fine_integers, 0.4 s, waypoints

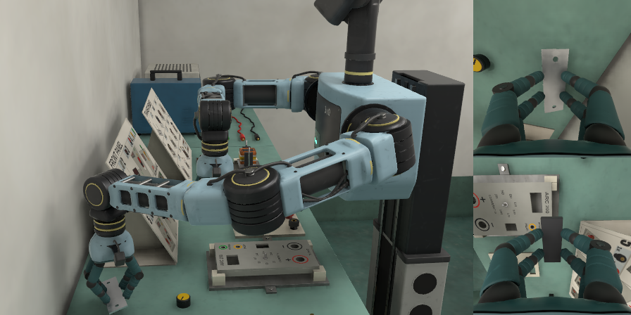R 371 -2 150, 0 0 -100, 100 0 0, 24, tips 19 -20 130, 19 20 131, -19 21 131, -19 -20 131. L 585 175 52, 0 0 -100, 95 31 0, 24, tips 19 20 130, 19 -19 130, -19 -19 129, -19 20 130. Base. Camera 435 1101 635, -10 -95 -31, -100 10 1
37139,-154,14989,22264,22160,40,2408,1856,-2017,13048,1857,2011,13056,-1857,2051,13102,-1857,-2007,13093,58535,17493,5216,18474,25401,33,2371,1857,2045,12997,1857,-1946,12956,-1857,-1932,12949,-1857,2019,13021,0,0,0

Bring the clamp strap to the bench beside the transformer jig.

37090,-170,15016,22274,22139,55,924,1856,-756,12588,1857,-176,12084,-1857,149,12401,-1857,-71,12348,54137,19067,10426,19314,24733,61,896,1857,1012,12676,1857,-504,12478,-1857,-607,12552,-1857,481,12495,-7,-11,0
